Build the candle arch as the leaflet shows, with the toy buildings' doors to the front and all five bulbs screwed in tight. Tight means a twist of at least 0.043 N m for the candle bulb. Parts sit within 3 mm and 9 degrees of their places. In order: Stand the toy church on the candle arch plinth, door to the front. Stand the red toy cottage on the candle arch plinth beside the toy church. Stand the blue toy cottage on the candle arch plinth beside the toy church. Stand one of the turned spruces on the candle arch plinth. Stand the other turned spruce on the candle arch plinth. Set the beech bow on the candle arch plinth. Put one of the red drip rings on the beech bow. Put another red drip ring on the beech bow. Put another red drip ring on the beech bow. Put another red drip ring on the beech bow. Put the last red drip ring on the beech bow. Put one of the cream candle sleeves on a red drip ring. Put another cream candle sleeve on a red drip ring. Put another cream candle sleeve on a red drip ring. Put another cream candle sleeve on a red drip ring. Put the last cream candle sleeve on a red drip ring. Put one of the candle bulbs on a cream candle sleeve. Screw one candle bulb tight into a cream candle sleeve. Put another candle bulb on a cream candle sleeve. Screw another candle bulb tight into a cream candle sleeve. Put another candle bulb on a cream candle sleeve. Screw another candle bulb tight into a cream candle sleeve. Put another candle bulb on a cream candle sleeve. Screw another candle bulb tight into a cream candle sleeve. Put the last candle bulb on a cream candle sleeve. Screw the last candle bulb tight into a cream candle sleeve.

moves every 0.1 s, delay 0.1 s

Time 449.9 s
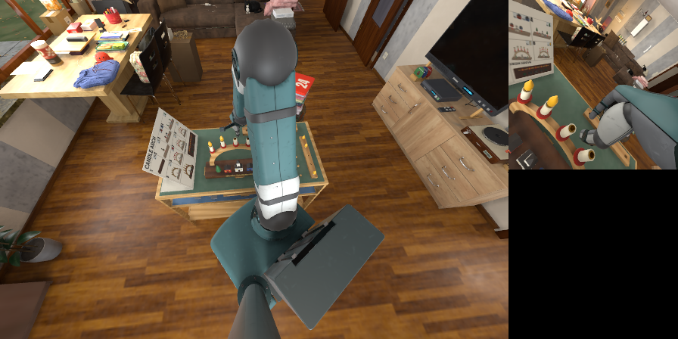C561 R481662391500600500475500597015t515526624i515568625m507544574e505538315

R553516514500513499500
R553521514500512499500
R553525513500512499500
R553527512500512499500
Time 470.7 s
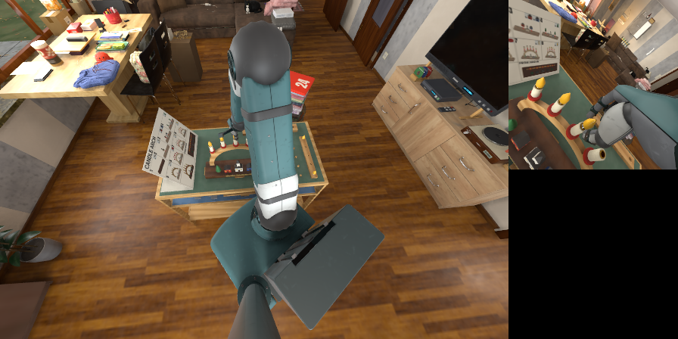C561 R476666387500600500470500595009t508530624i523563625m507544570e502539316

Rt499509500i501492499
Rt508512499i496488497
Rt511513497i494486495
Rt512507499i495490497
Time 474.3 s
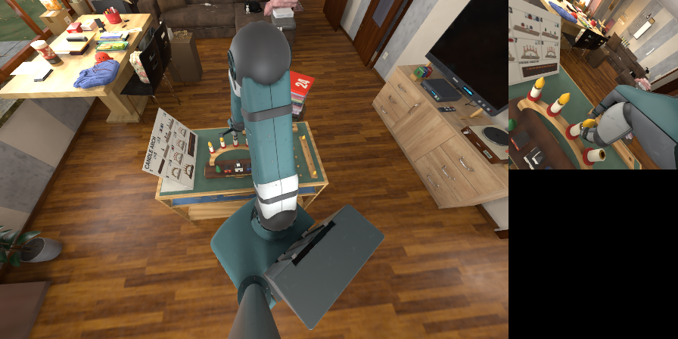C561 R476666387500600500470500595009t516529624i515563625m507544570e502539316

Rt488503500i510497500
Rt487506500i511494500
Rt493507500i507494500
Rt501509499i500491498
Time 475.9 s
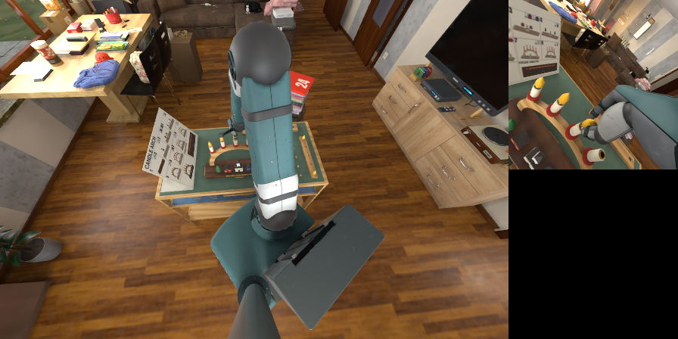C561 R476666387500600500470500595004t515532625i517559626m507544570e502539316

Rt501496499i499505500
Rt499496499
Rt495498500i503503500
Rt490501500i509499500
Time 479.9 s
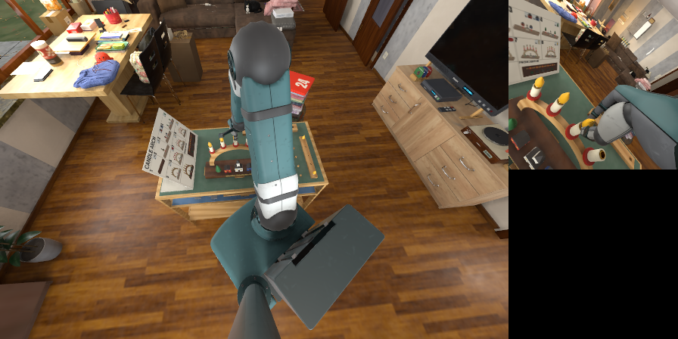C561 R476667387500600500470500595005t516532624i516558625m507544570e502539316

Rt500497500
Rt495499500i505503500
Rt489502500i510498500
R501500501t487505500i512495500
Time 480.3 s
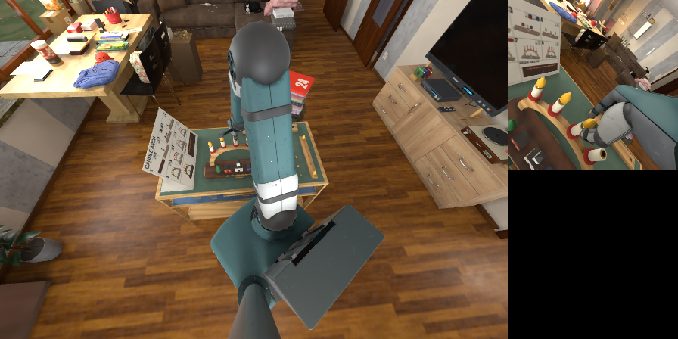C561 R476667387500600500470500595010t513529624i519564625m507544570e502539316

Rt491507500i508493500
Rt500509499i501492498
Rt507512498i495488496
Rt511513497i494487495
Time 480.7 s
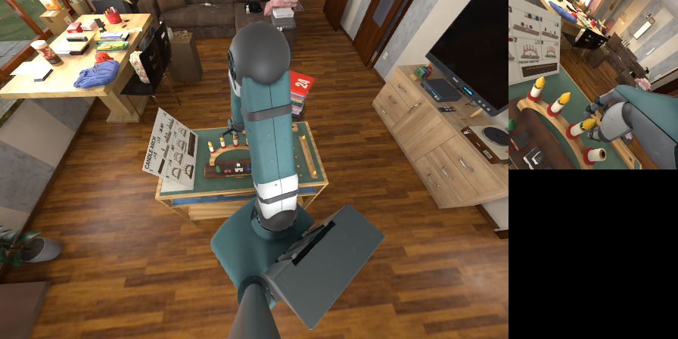C561 R476667387500600500470500595000t504537624i527556625m507544570e502539317

Rt511508499i495490497
Ri495491497
Rt511508498
Rt511510496i495490495
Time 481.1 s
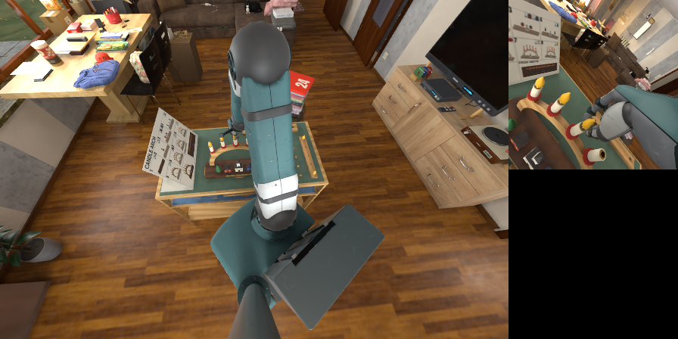C561 R476666387500600500470500595000t507536624i524556626m507544570e502539317

Rt511511496
Rt511513495i496488495
Rt510514495
Ri498487495
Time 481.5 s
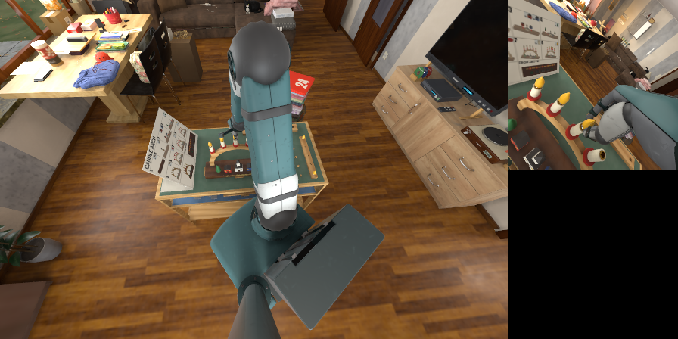C561 R476667387500600500470500595003t512533624i519558625m507544570e502539317

Rt507516494
Rt502500499i498502500
Rt501497499i499505500
Rt500496500i499505500
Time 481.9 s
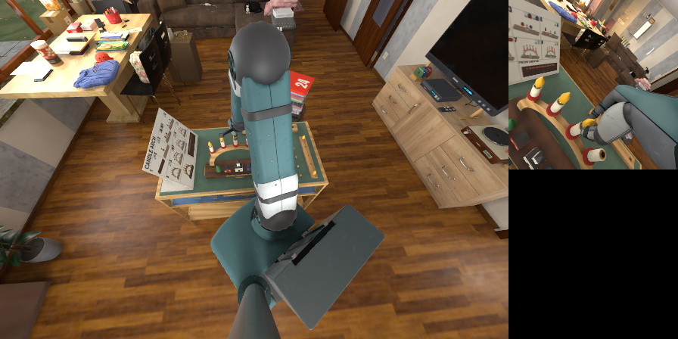C561 R476667387500600500470500595006t516531624i515560625m507544570e502539317

Rt497497500i503503500
R500500500t491500500i508500500
Rt488504500i512496500
Rt488506500i510494500
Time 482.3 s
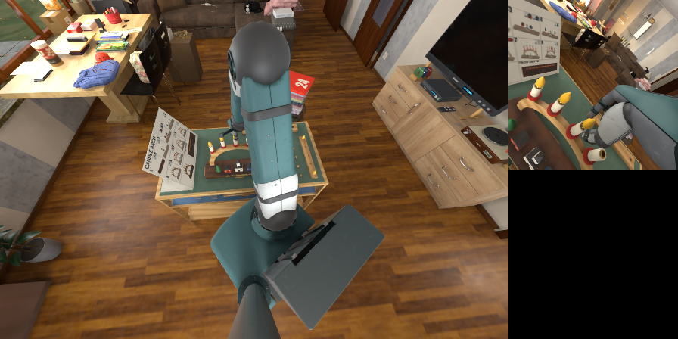C561 R476667387500600500470500595010t510529624i521563625m507544570e502539317

Rt496508500i504493499
Rt504511499i497490498
Rt511514498i494487496
Rt512508499
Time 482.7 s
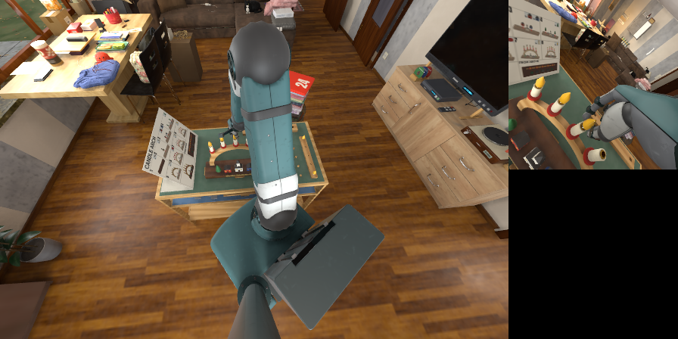C561 R476667387500600500470500595000t504538624i526555625m507544570e502539317

hold
Rt511508498i495491496
Rt511509497i495490496
Rt511511496i495490495
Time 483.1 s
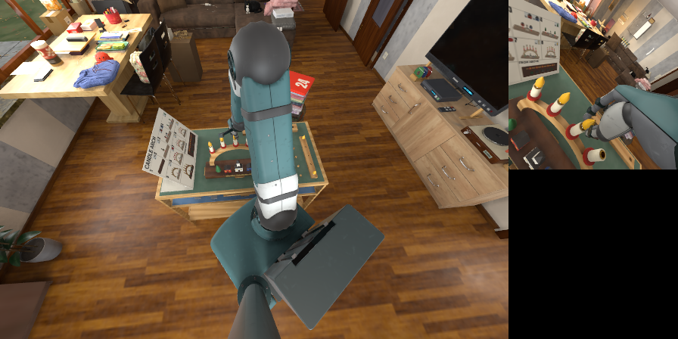C561 R476667387500600500470500595000t507536625i524556625m507544570e502539317

Rt511512495i496489495
Ri496488495
Rt510515495
hold
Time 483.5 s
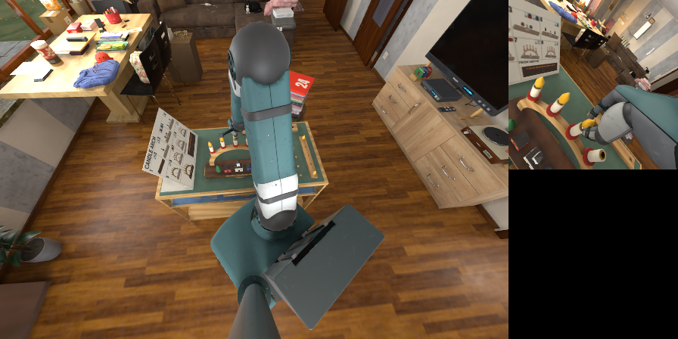C561 R476667387500600500470500595004t513532624i518558625m507544570e502539317

Rt503501499i499501500
R500500500t501498499i499504500
Rt501497499i499505500
Rt499497500i501504500
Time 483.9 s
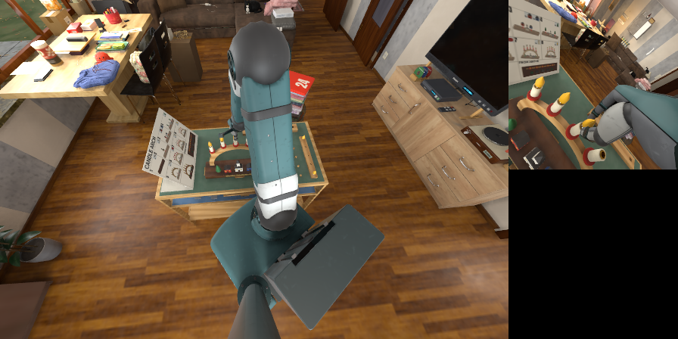C561 R476667387500600500470500595007t516530624i516561625m507544570e502539317

Rt493499500i506501500
Rt488503500i510498500
Rt487506500i511495500
Rt493507500i507493500
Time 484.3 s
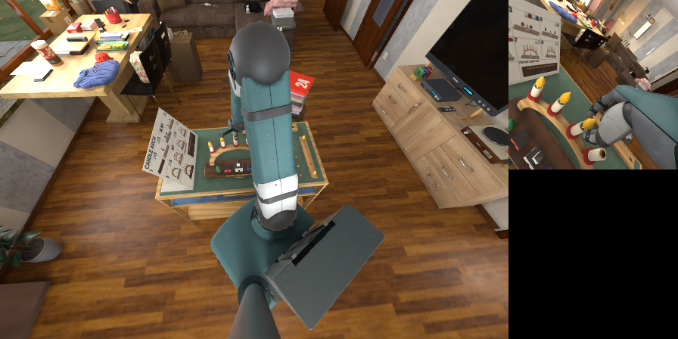C561 R476667387500600500470500595008t507530624i524562625m507544570e502539317

Rt501509499i500491498
Rt509512498i495487496
Rt511513497i494487495
Rt511508499i495491497
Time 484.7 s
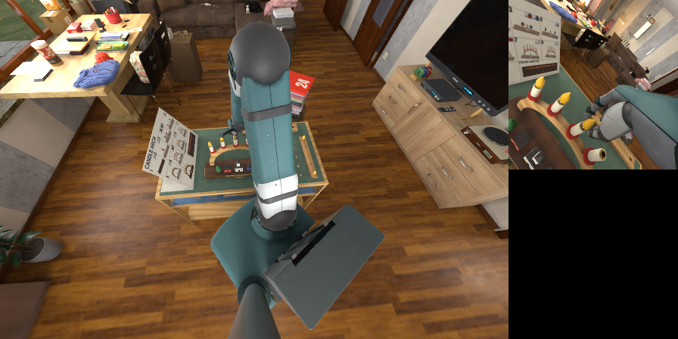C561 R476667387500600500470500595000t505538624i526555625m507544570e502539317

hold
Rt511508498i495490496
Rt511510497i495489495
Rt511511496i495489495
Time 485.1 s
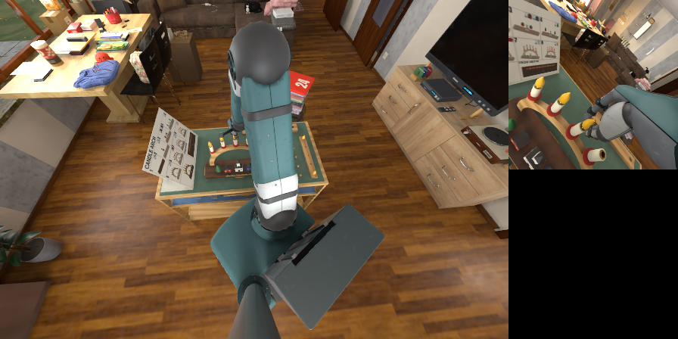C561 R476667387500600500470500595000t508535624i523557626m507544570e502539317

Rt511513495
Ri497487495
Rt509515495
hold
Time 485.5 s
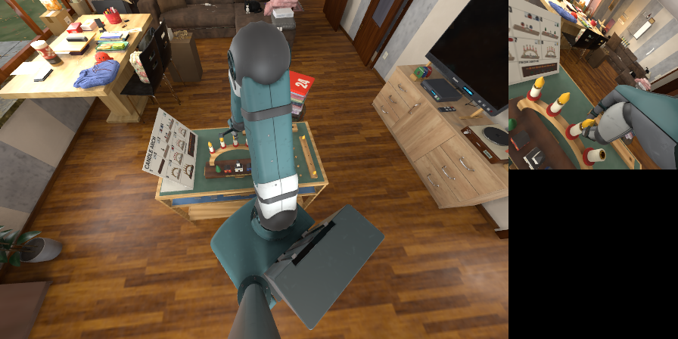C561 R476667387500600500470500595004t514532624i517559625m507544570e502539317

Rt502499499i500502500
Rt501496499i500505500
R499501500t500496499
Rt495498500i503503500
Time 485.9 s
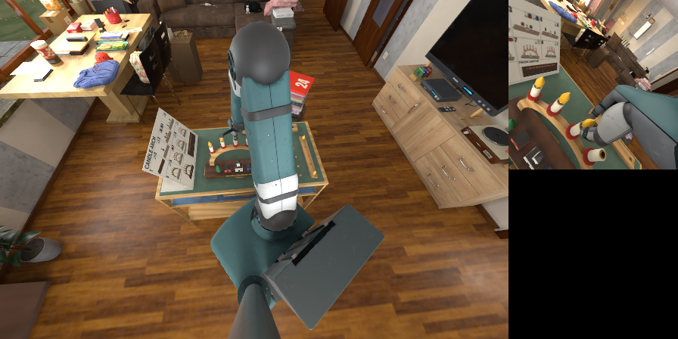C561 R476667387500600500470500595008t517530624i516562625m507544570e502539317

Rt490501500i509499500
R501500500t487505500i512496500
Rt490507500i509494500
Rt497508500i502492499
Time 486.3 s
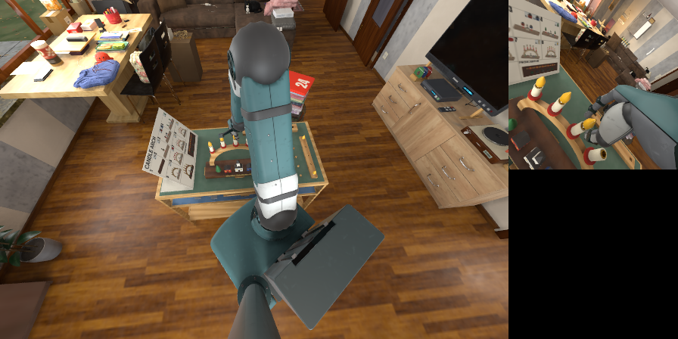C561 R476667387500600500470500595006t505531624i526561626m507544570e502539317

Rt506511499i496489497
Rt511513497i494486495
Rt512508499i495490497
hold
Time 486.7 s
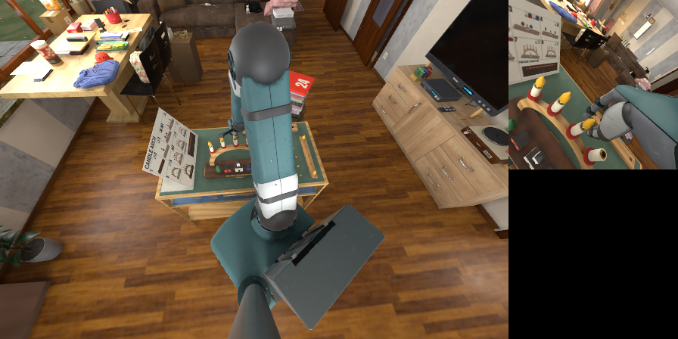C561 R476667387500600500470500595000t505538624i526555625m507544570e502539317

Rt511508498i495491496
R500500500t511510497i495490495
Rt511511496
Rt511513495i496489495
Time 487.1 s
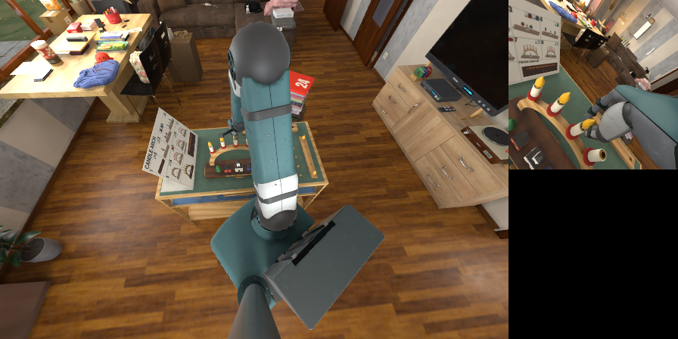C561 R476667387500600500470500595001t509534625i522557626m507544570e502539317

Ri496488495
Rt509515495
hold
Rt503500499i499501500
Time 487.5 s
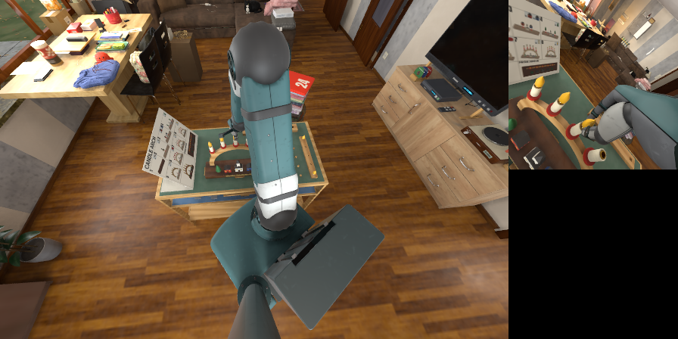C561 R476667387500600500470500595004t514532625i516559625m507544570e502539317

Rt502497499i499504500
R499500500t501496499i499505500
Rt498498500i502504500
Rt492500500i507501500
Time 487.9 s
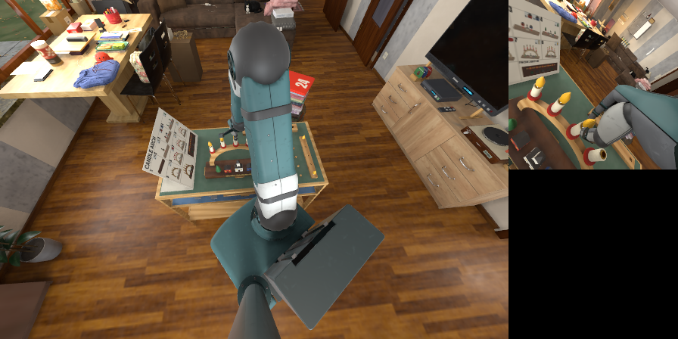C561 R476667387500600500470500595010t516529624i515563625m507544570e502539317

R501500500t488504500i511497500
Rt488506500i511494500
Rt494507500i505493499
Rt503510499i498490498
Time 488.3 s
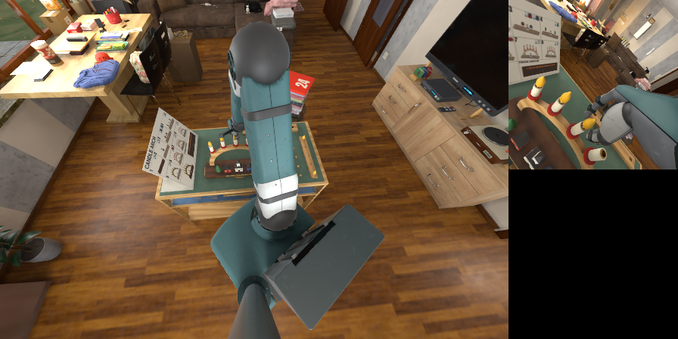C561 R476667387500600500470500595004t503533624i528560626m507544570e502539317

Rt510513498i494487496
Rt511512498i494487496
Rt511508499i495491497
Rt511508498i496491496
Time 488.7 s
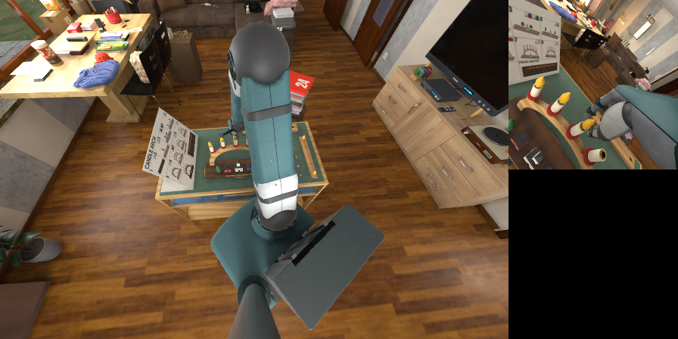C561 R476667387500600500470500595000t505537624i525555625m507544570e502539317

Rt511509497i496490495
Rt511511496
Rt511512496i496489495
Rt511513495
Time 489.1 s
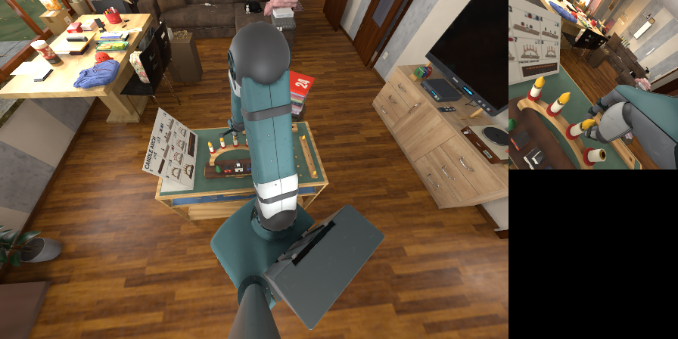C561 R476667387500600500470500595002t509534624i522557625m507544570e502539317

Rt510514495i497487495
Ri499487495
R499500500
Rt502499499i499503500
